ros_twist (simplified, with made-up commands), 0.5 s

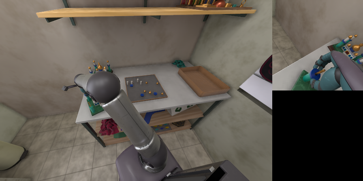R 655 236 918, -1 3 -100, 99 12 -1, 25, tips 16 26 124, 24 66 126, 6 66 125, -10 43 56, -22 41 51. Base. Camera 14 116 1466, 62 -34 -71, -47 -88 0

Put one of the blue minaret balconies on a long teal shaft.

twist: {linear: {x: -0.001, y: 0.001, z: -0.001}, angular: {x: 0.00, y: 0.00, z: 0.00}}
gripper: {position: 0.032}
thumb: {thumb_x: -0.004, thumb_y: -0.044, thumb_z: 0.010}
index: {index_x: 0.002, index_y: 0.029, index_z: 0.006}
middle: {middle_x: 0.001, middle_y: 0.022, middle_z: 0.005}
ring: {ring_x: 0.000, ring_y: 0.000, ring_z: 0.000}
little: {little_x: 0.000, little_y: 0.000, little_z: 0.000}
cmd_vel: {linear: {x: 0.000, y: 0.000}, angular: {z: 0.000}}
